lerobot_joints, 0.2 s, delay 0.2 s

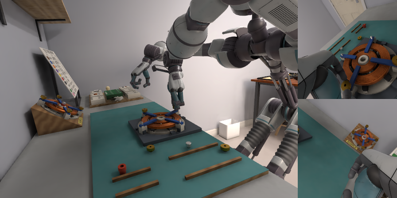R joints 149 84 -115 124 73 -59 37, 641 -387 121, 0 1 -100, 99 16 0, 17, tips 24 32 133, 26 85 135, 9 55 92. L joints 147 8 -117 113 100 -97 170, 581 -35 69, -1 0 -100, -28 -96 0, 13, tips 24 -34 133, 26 -82 135, 9 -54 93. Torso joints 360. Base. Camera 923 626 313, -30 -92 -25, -94 33 -9
{"right_j1.pos": 149.4, "right_j2.pos": 83.6, "right_j3.pos": -114.6, "right_j4.pos": 124.2, "right_j5.pos": 73.0, "right_j6.pos": -59.0, "right_j7.pos": 36.7, "right_grip.pos": 15, "right_thumb_x.pos": 23.8, "right_thumb_y.pos": 31.9, "right_thumb_z.pos": 133.1, "right_index_x.pos": 25.7, "right_index_y.pos": 84.6, "right_index_z.pos": 134.8, "right_middle_x.pos": 8.8, "right_middle_y.pos": 54.8, "right_middle_z.pos": 92.4, "left_j1.pos": 147.2, "left_j2.pos": 8.4, "left_j3.pos": -117.0, "left_j4.pos": 113.1, "left_j5.pos": 99.5, "left_j6.pos": -97.1, "left_j7.pos": 169.6, "left_grip.pos": 11, "left_thumb_x.pos": 23.8, "left_thumb_y.pos": -34.2, "left_thumb_z.pos": 133.0, "left_index_x.pos": 25.7, "left_index_y.pos": -81.8, "left_index_z.pos": 135.1, "left_middle_x.pos": 8.8, "left_middle_y.pos": -54.2, "left_middle_z.pos": 92.5, "t1.pos": 360.4, "forward.pos": 0.0, "left.pos": 0.0, "turn_left.pos": 0.0}

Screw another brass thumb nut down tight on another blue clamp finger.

{"right_j1.pos": 149.2, "right_j2.pos": 83.5, "right_j3.pos": -114.7, "right_j4.pos": 124.2, "right_j5.pos": 72.9, "right_j6.pos": -58.8, "right_j7.pos": 36.8, "right_grip.pos": 15, "right_thumb_x.pos": 23.1, "right_thumb_y.pos": 31.5, "right_thumb_z.pos": 133.2, "right_index_x.pos": 25.4, "right_index_y.pos": 85.0, "right_index_z.pos": 134.7, "right_middle_x.pos": 8.8, "right_middle_y.pos": 54.8, "right_middle_z.pos": 91.8, "left_j1.pos": 156.3, "left_j2.pos": 1.3, "left_j3.pos": -127.2, "left_j4.pos": 109.6, "left_j5.pos": 113.4, "left_j6.pos": -86.4, "left_j7.pos": 172.5, "left_grip.pos": 11, "left_thumb_x.pos": 23.8, "left_thumb_y.pos": -34.4, "left_thumb_z.pos": 132.9, "left_index_x.pos": 25.5, "left_index_y.pos": -82.1, "left_index_z.pos": 135.5, "left_middle_x.pos": 8.8, "left_middle_y.pos": -54.3, "left_middle_z.pos": 92.6, "t1.pos": 361.8, "forward.pos": 0.1, "left.pos": 0.2, "turn_left.pos": 0.0}
